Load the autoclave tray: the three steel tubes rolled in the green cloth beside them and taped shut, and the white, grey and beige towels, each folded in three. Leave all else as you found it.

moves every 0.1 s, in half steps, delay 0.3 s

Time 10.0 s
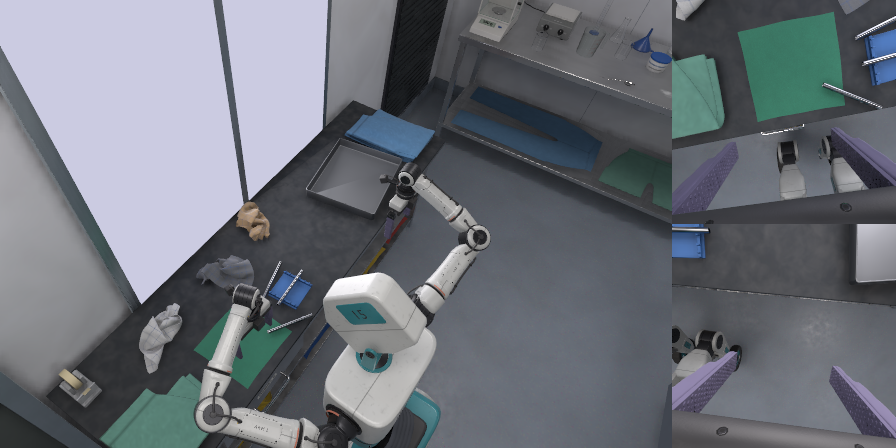C551 R570839523500600500559500581128e625802482 L448849412500600500559500581128e432804342

hold
B505500500
B518500500
B534500500
B545500500
B549500500
B545500501
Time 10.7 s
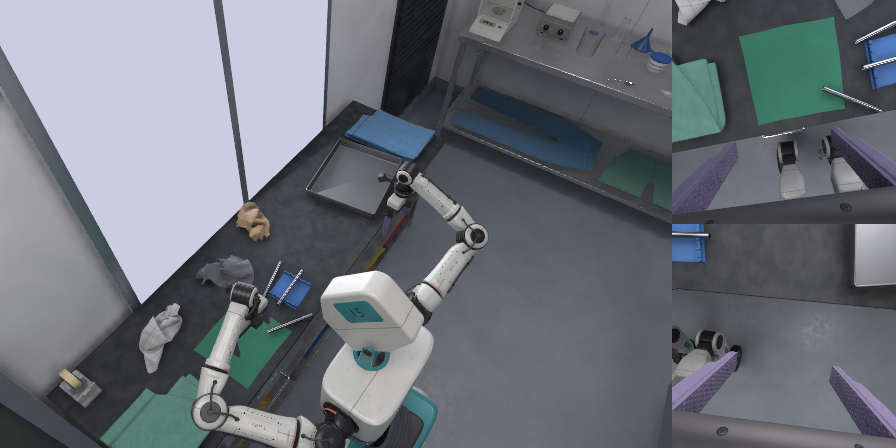C551 R566839526499600500559500581128e622802484 L444849415500600500559500581128e430804344

B533500501
B516500500
hold
hold
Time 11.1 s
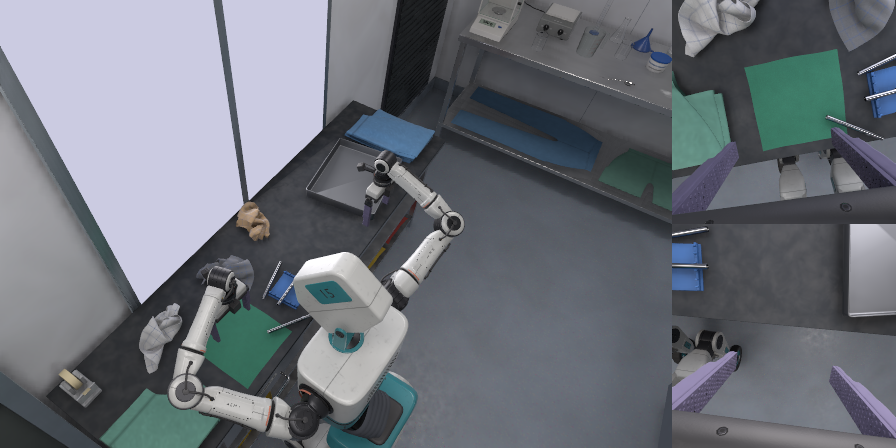C551 R549839538500600500559500581128e606802496 L427849427500600500558500581128e413804355

hold
hold
hold
hold
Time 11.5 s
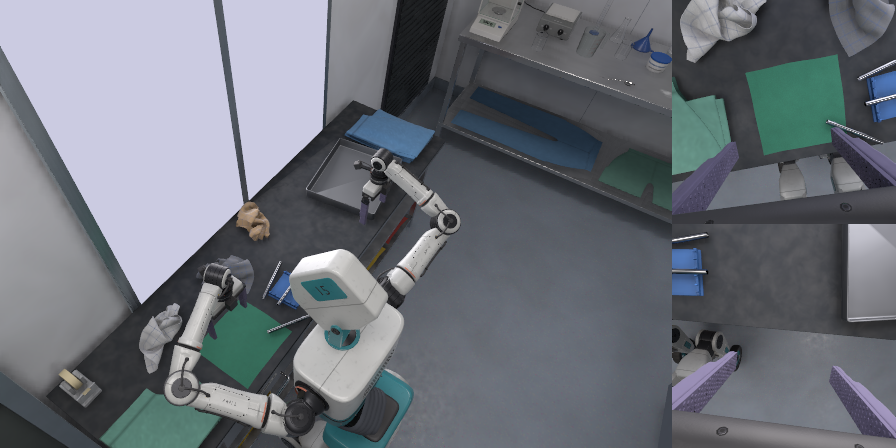C551 R548839539500600500559500581128e603802498 L426849428500600500559500581128e410804358

hold
L504502503500500498500
L509504506503500494500
L519506509506498491500
L528506513509496485500e497506493
L538506517510496479500e496508489
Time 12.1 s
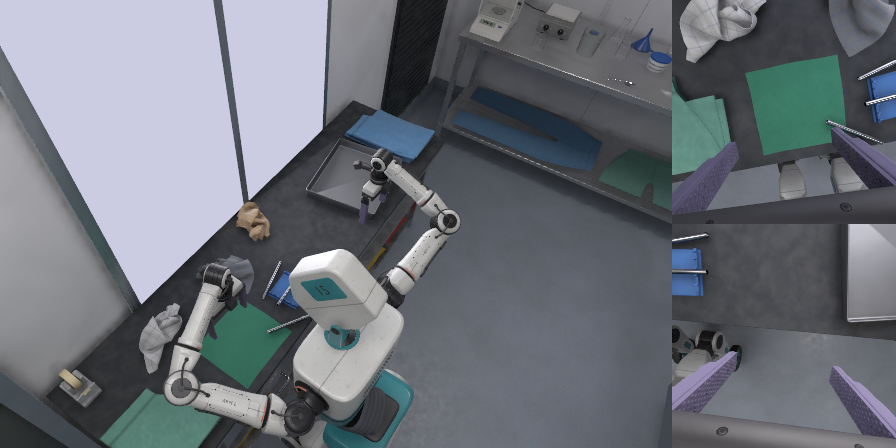C551 R548839539500600500559500581128e603802498 L426849428501600500559499581128e410804358

L547504522513496474500e495512493
L554502526513494470500e494516489
L562498529514490464500e492518485
L570490532517488458500e492520485
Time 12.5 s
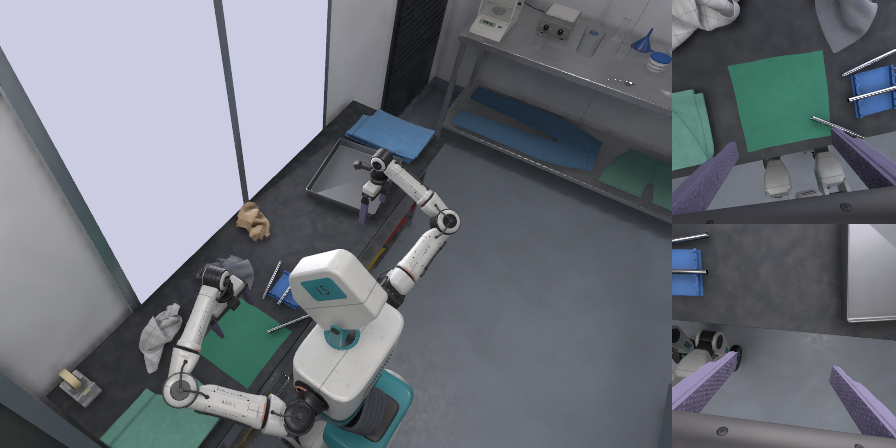C551 R548839539500600500559500581128e603802498 L432851431511599506556489582128e409806356

L573478535518484454500e491526480
L575466537517482448500e491530480
L572452541516478442500e492528476
L566438542515474438500e492532474
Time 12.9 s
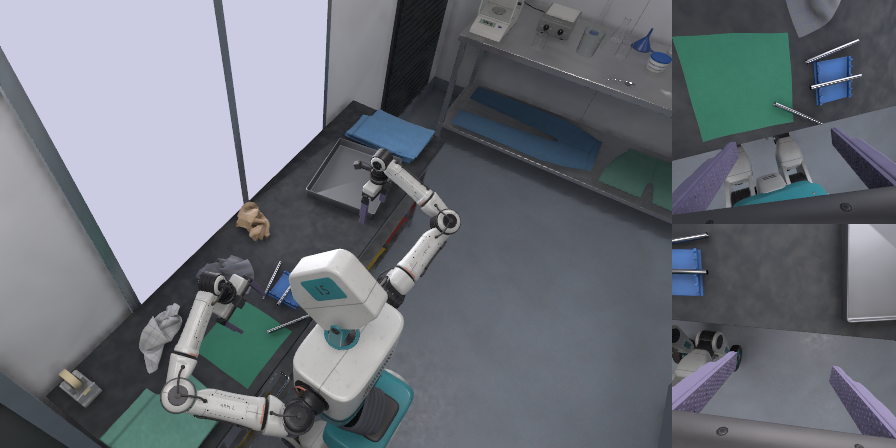C551 R548839539500600500559500581128e603802498 L445850438535592519545466583128e408809354

L553424544513470435500e493534472
L537412547512466431500e495532473
L514402547509462424500e496534467
L490398547504460419500e497534469
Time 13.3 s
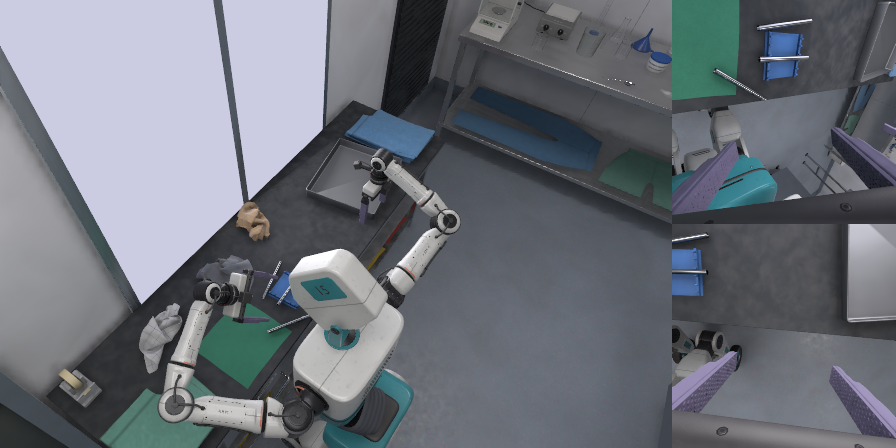C551 R548839539500600500559500581128e603802498 L459842445561571535517445582128e406815349

L461400548500458417500e498538465
L433408547496454416500e499540467
L405424545492452415500e500538465
L381448543490450415500e502534464
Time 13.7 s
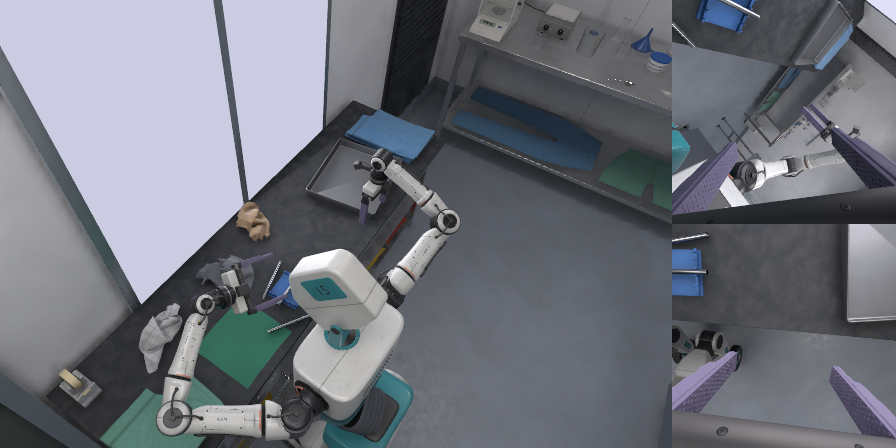C551 R548839539500600500559500581128e603802498 L464819457575524561457447573128e406822343

L363476540486448414500e504530466
L354510534481448420500e505532472
L353546528476448427500
L364582523471450434500e504526490
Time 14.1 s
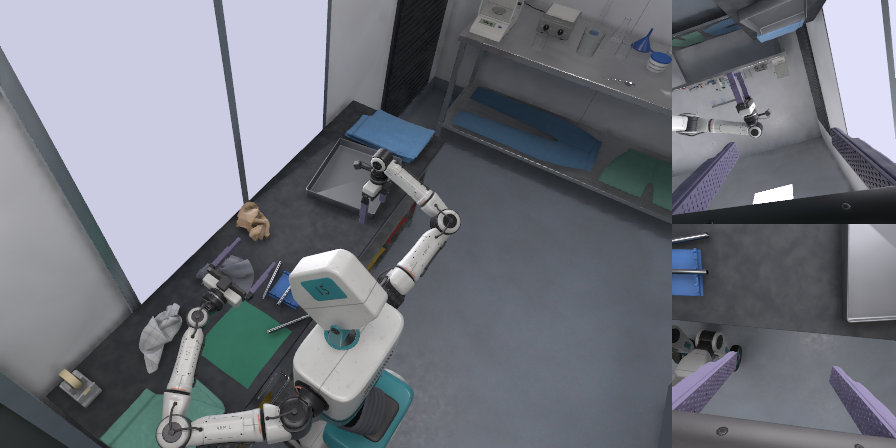C551 R548839539500600500559500581128e603802498 L445803466551486585414492550128e406829336

L380614516463452443500e502522498
L402638504456456450500e502516502
L423646487451460455500e500506500
L442646470447464456500e499502504
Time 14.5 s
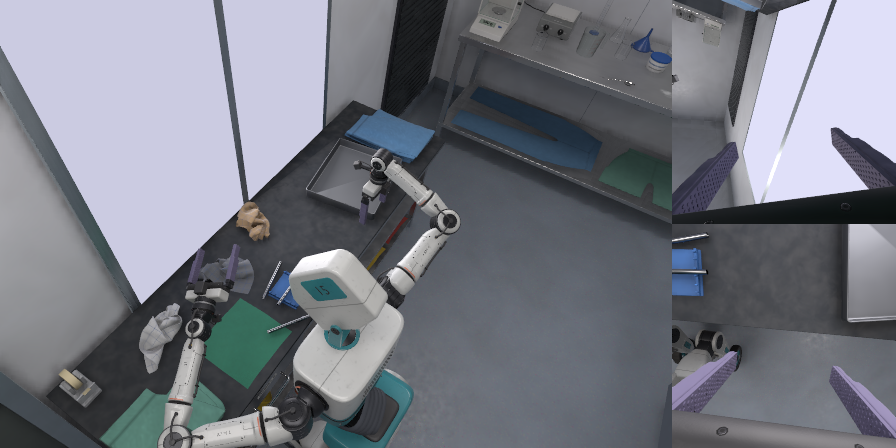C551 R548839539500600500559500581128e603802498 L413812472505485599414549512128e407834331

L456636450445466454500e499496504
L467618431447466452500e500496500
L476600413453464451500
L483582400458460448500
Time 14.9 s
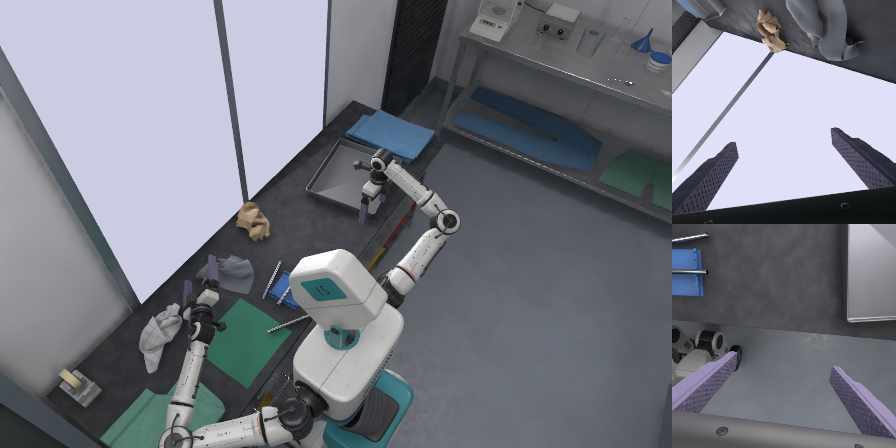C551 R548839539500600500559500581128e603802498 L396843469476524594440573466128e407837331

L486562390462454449500
L494544383466452452500e504488476
L502532381467452454500e506494479
L508520384469452458500
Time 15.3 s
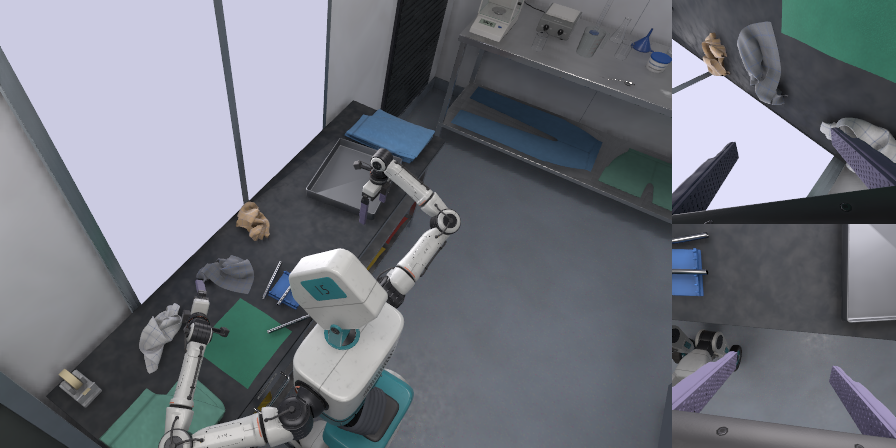C551 R548839539500600500559500581128e603802498 L391864454471560575476571434128e408835329

L511512386472452463500
L517506391473454467500
L519498398474458471500e506492479
L522492406475462478500e507496485
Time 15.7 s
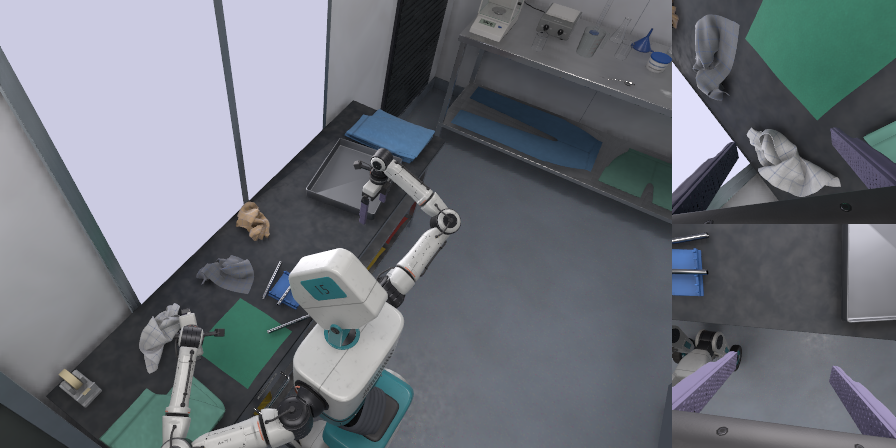C551 R548839539500600500559500581128e603802498 L391873425477587544532549419128e409833323

L522490417477468480500e504494487
L521488426479472482500e504492489
L517488434480476486500e504498490
L516486444484480489500e504494490
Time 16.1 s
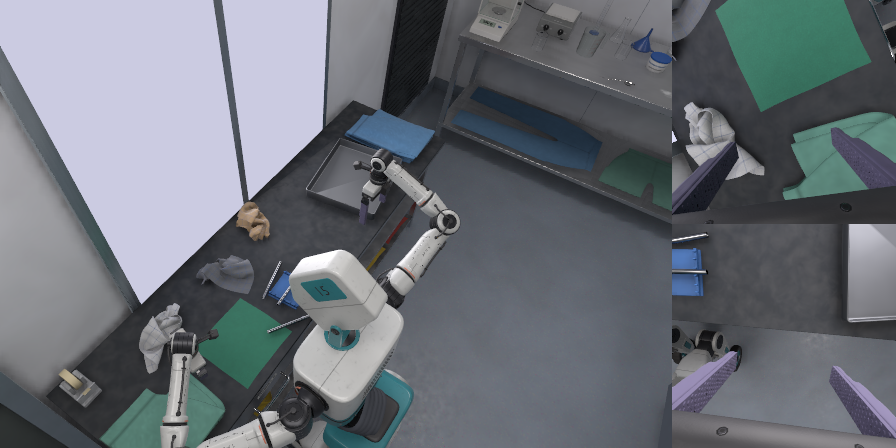C551 R548839539500600500559500581128e603803498 L397873403488597521565524428128e411831318

L514490454487484492500e503496492
L512492466489488494500
L508494477492490497500
L504496487496494497500
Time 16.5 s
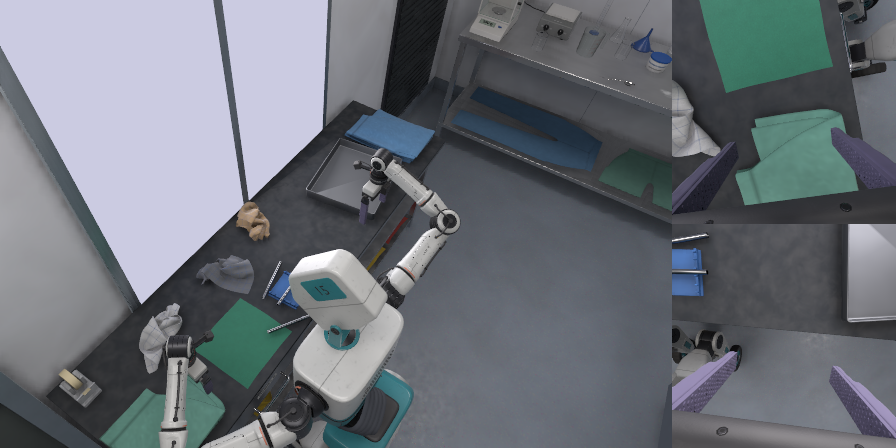C551 R548839539500600500559500581128e603802498 L401871388497600506579506439128e412830314

hold
hold
hold
hold
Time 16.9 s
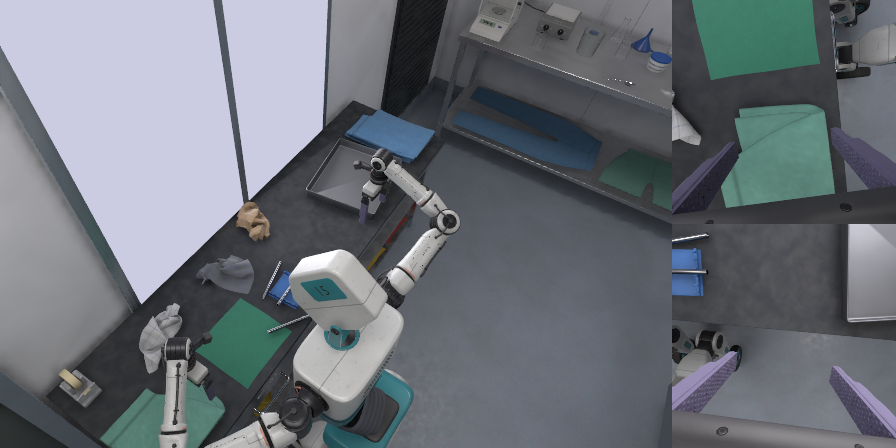C551 R548839539500600500559500581128e603803498 L403869383500600501584501445128e413829313

R498506500
R494518499496500501500
R489534496493498503500
R481546493491498505500e499536518
R473556489489496506500e496550524
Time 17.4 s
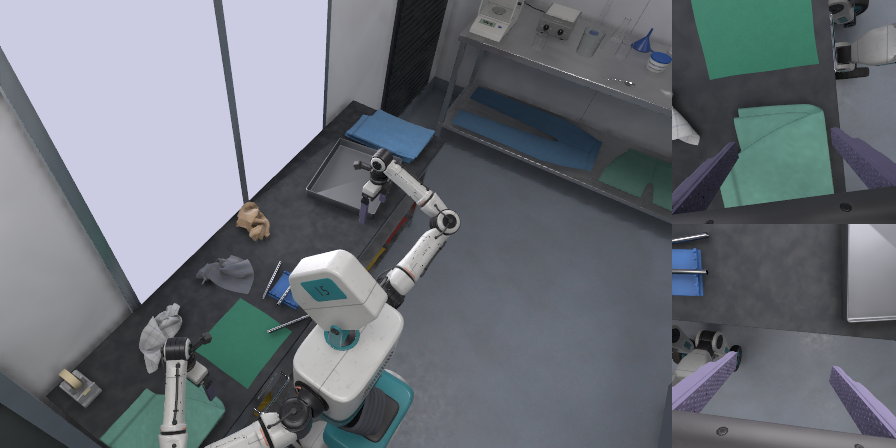C551 R548839539500600500559500581128e603803498 L403869383500600500584500445128e413829313

R462568483487494506500e489560529
R449576477485492506500e483564530
R434578469485488506500e474570534
R422578458485486506500
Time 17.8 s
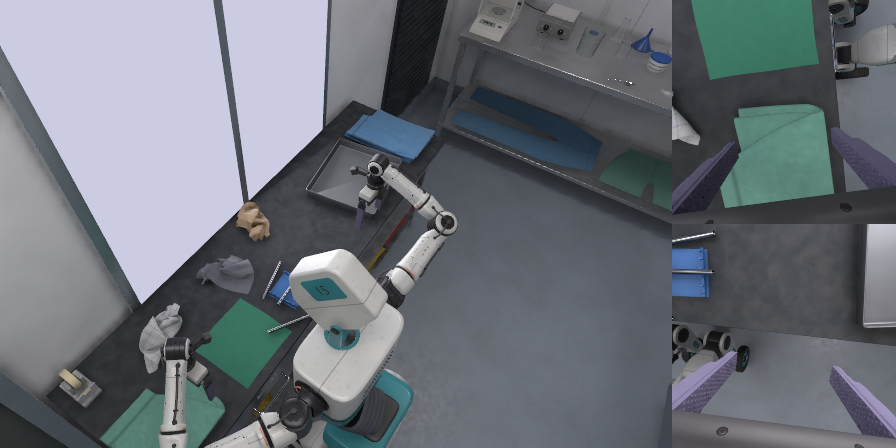C551 R544849538497600493557507582128e602810502 L403869383500600500584500445128e413829313

R410574446487482506500e451574538
R400568434489476506500e441568535 Le497506504
R391558425491472507500e427558534
R387548414493468505500e411554534
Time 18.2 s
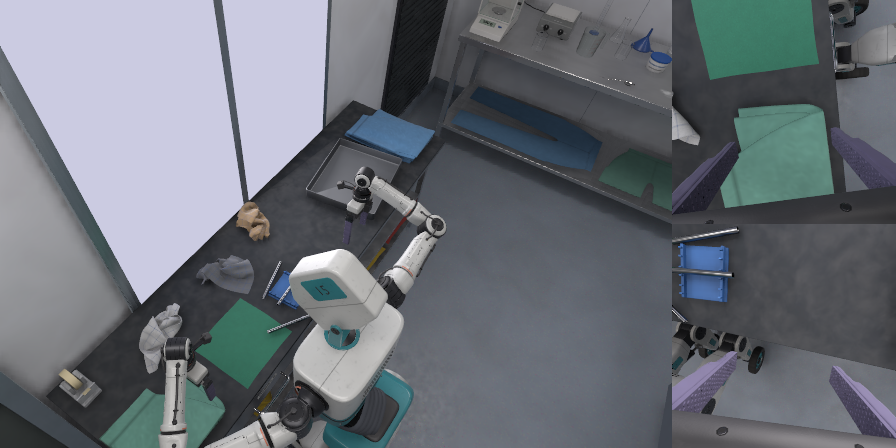C551 R530866531494598482550519585128e596826509 L403869383500600500584500445128e413829313

R389538404497466506500e402546528
R394526395501464506500e399536521
R403518392503464505500e394524516
R413512392507462505500e391512510
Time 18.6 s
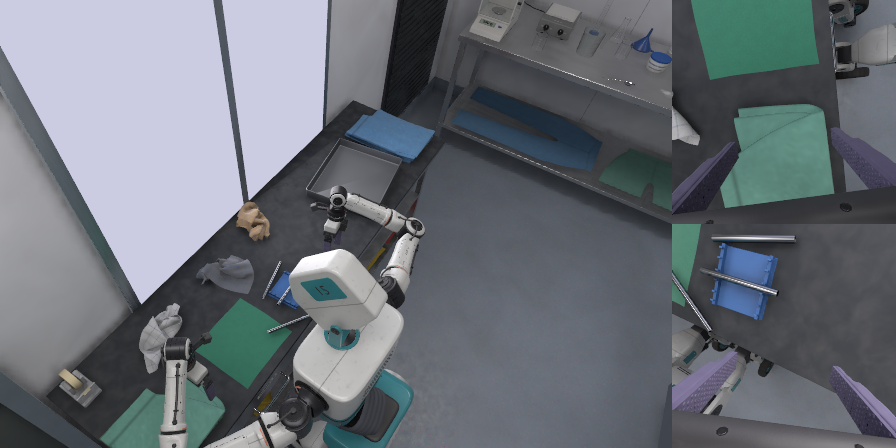C551 R507879514496596474530527592128e579840517 L403869383500600500584500445128e413830313

R427506392511462506500e396498505
R442502399513464506500e399490497
R455500407513466504500e406484492
R465500417513468504500e415478488
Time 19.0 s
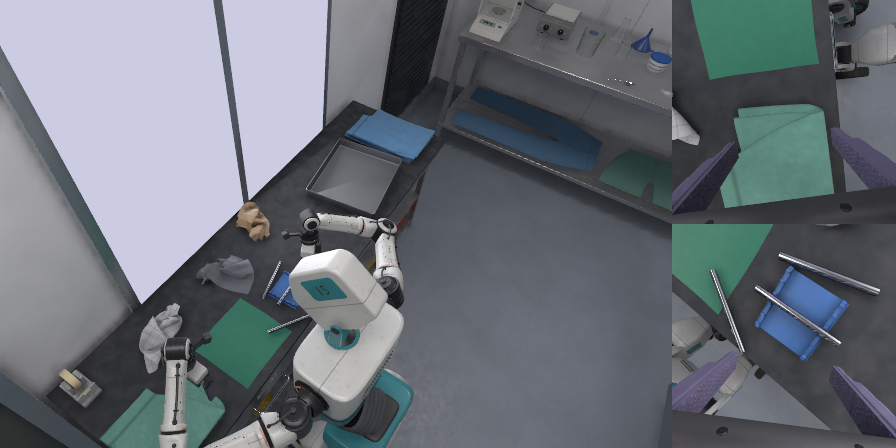C551 R488883493500597475507525597128e555845520 L403869383500600500584500445128e413830313

R476502427513472504500e427478486
R482502440513476504500e436480483
R488502453513480504500e446480483
R494502464510484504500e460478485
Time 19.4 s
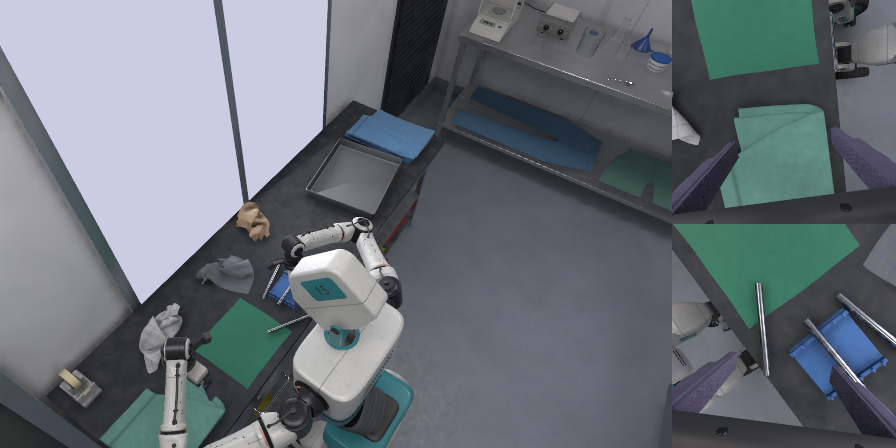C551 R476884469502599488476513596128e533842518 L403869383500600500584500445128e413830313

R496502473506488501500e471484489
R499500484504492501500
hold
hold
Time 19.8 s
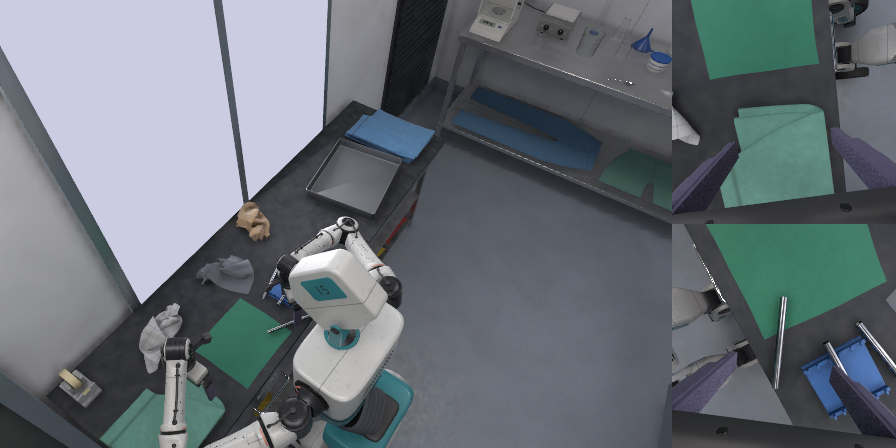C551 R473884458500600498461502592128e521837514 L403869383500600500584500445128e413830313

R498510500500500500478e505498505
R498524498500500500460e504494503
R498532498500500500460e507494505
R498536498498500502460e506494501
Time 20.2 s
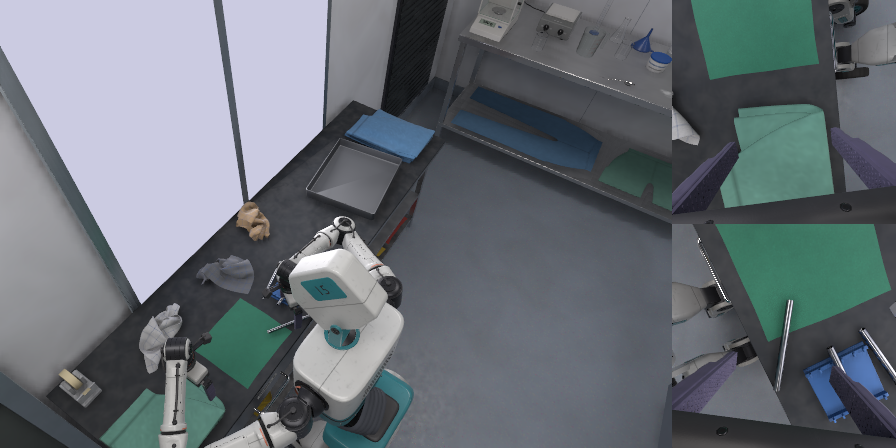C551 R473884456500600500458500591128e518836513 L403869383500600500584500445128e413829313

R498538498498500502463e506502501
R499538496500500500460
R498536498500500500500
R498532498
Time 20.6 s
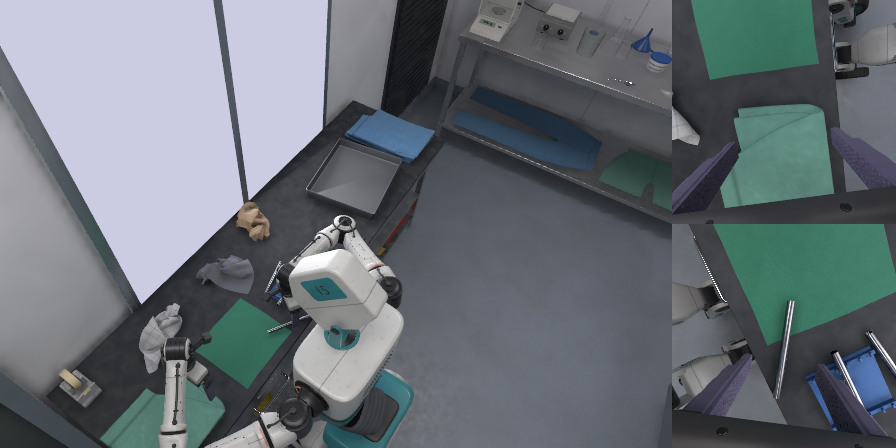C551 R473891456500600500458500591080e519835514 L403869383500600500584500445128e413830313

R500528500
R500526500
R500524500
R500522500
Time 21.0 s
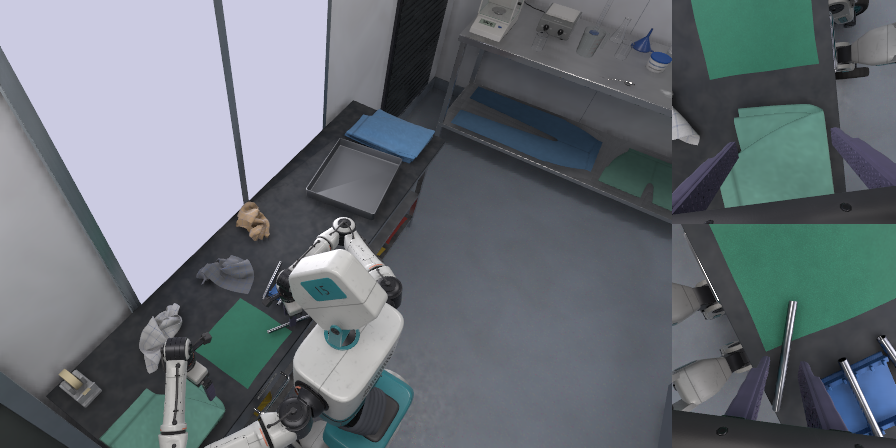C551 R473899455500600500458500591040e520838513 L403869383500600500584500445128e413830313

R500520500
R500518500
R500514500
R500510500
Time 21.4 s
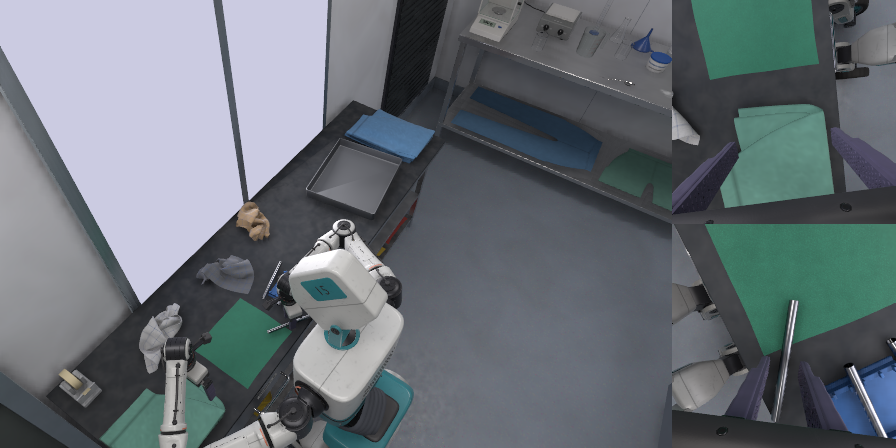C551 R473904455500600500458500591040e520841513 L403869383500600500584500445128e413830313

hold
hold
hold
R500500500500500500494
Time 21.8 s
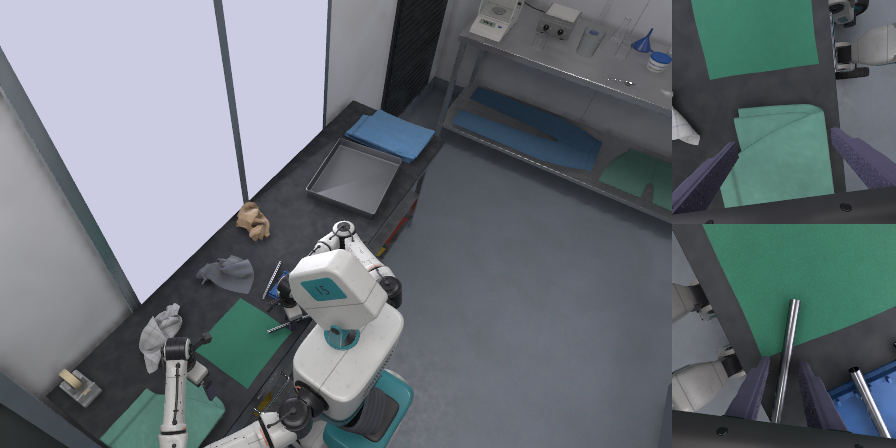C551 R473907455500600500458500591040e521843513 L403869383500600500584500445128e413830313

hold
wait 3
R500500500500500500494
hold
R500500500500500500494
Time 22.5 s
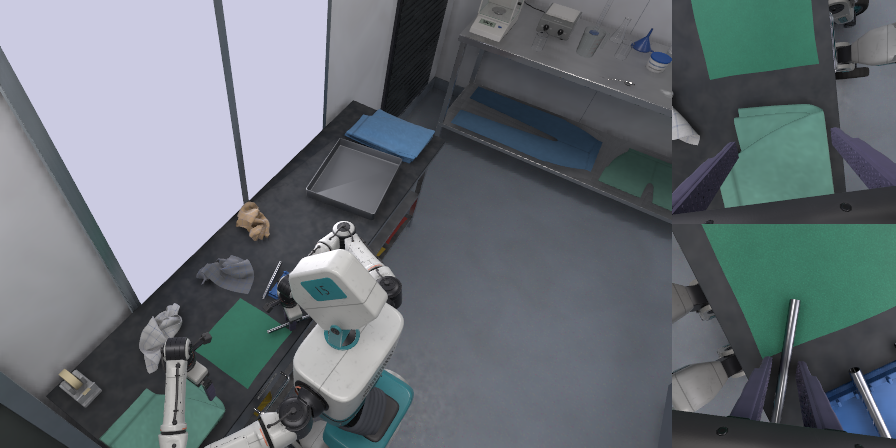C551 R473907455500600500458500591034e521843513 L403869383500600500584500445128e413830313

hold
R500500500500500500494
hold
R500500500500500500494
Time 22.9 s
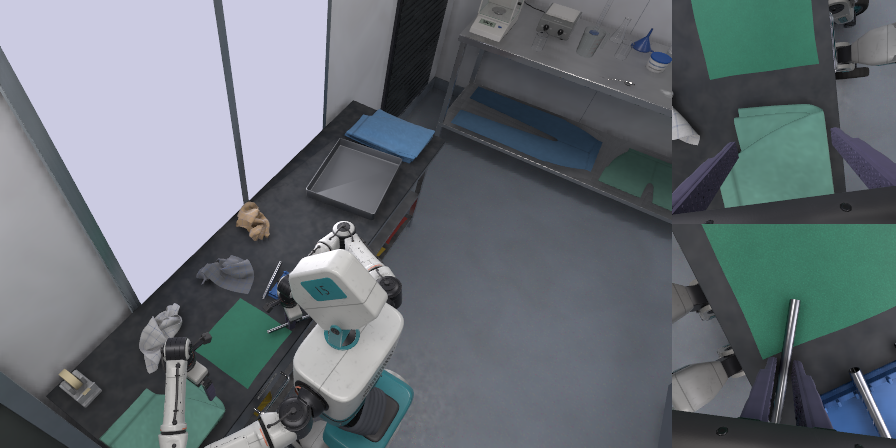C551 R473907455500600500458500591022e521843513 L403869383500600500584500445128e413830313

hold
R500500500500500500495
hold
hold
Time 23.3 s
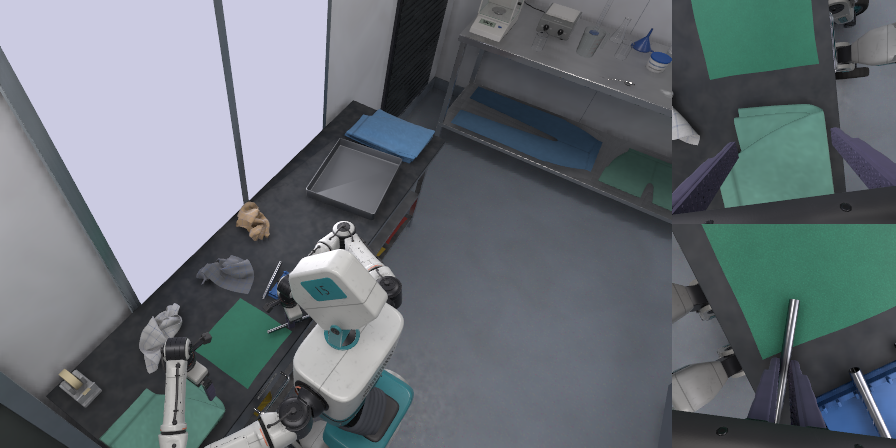C551 R473907455500600500458500591013e521843513 L403869383500600500584500445128e413830313

R500490500
R500480500
R498474498
R498470498
R498474498
R498482498
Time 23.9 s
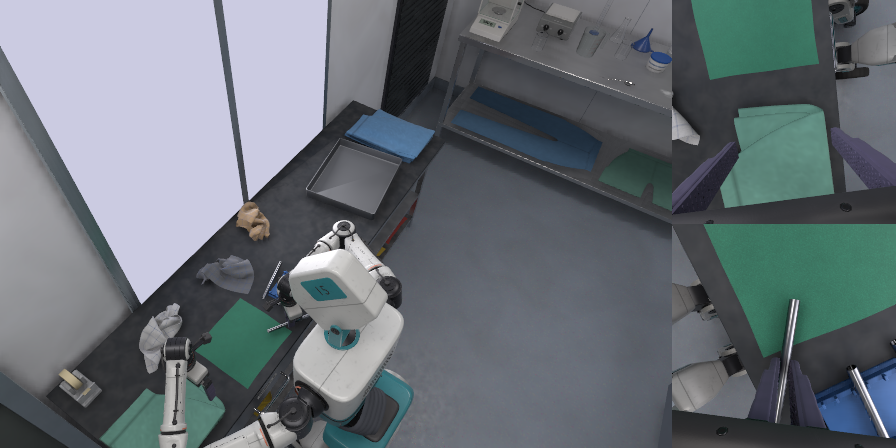C551 R473905455500600500458500591013e520842513 L403869383500600500584500445128e413830313

R493492493500496500500
R488498486500492500500
R482500477500488500500
R472500471500482500500
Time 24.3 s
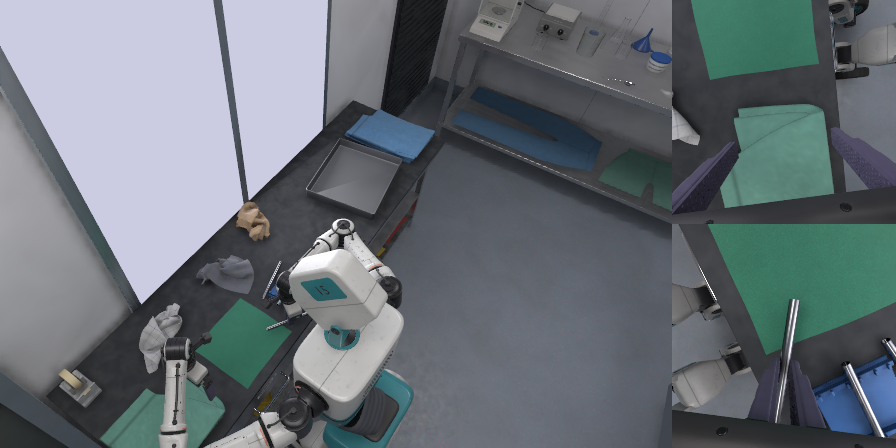C551 R472900454500600500457500590013e519839513 L403869383500600500584500445128e413830313

R466500464500476502500
R462500459500472502500
R461500455500472500500
R459500452500470500500
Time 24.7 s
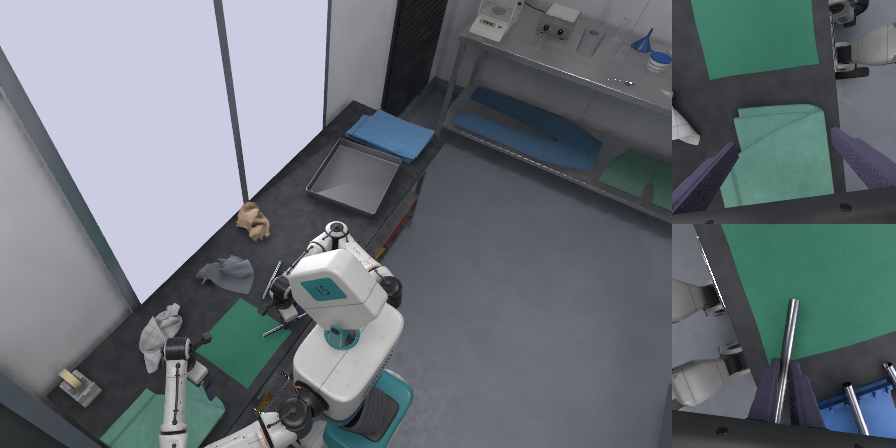C551 R467900449500600500447500585013e513839510 L403869383500600500584500445128e413830313

R459500452500470502500
R461500455500472502500
R462500459500476502500e462488463
R468500464500480502500e469488468
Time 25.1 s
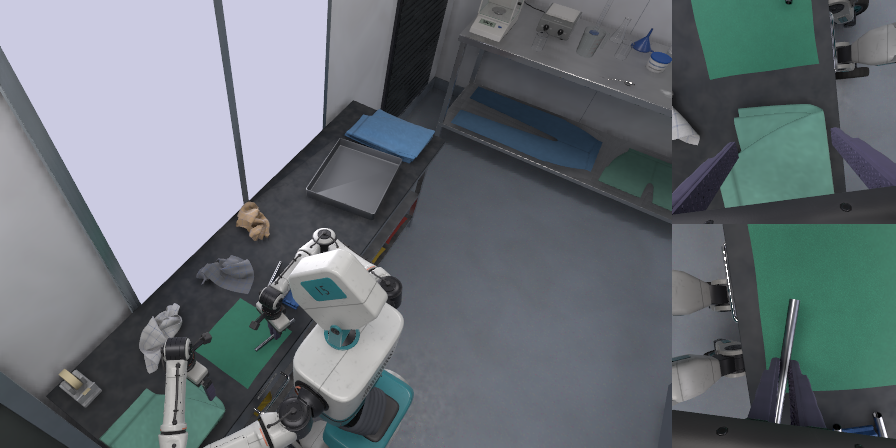C551 R459900439501600500430501571013e502839502 L403869383500600500584500445128e413830313

R474500471500484502500e478500474
R482502477498490500500e483502479
R487508484
R490514488500498502500
